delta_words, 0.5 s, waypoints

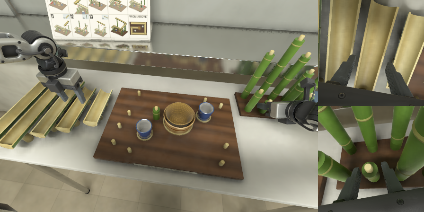R 409 460 369, -2 69 72, 100 0 3, 40. L -310 426 373, 0 100 0, 99 0 -14, 58. Base. Head 8 52. Camera 511, 0 78 62, 100 0 0

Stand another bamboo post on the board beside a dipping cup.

R down 2 away 2 close 40 L right 0 E500500
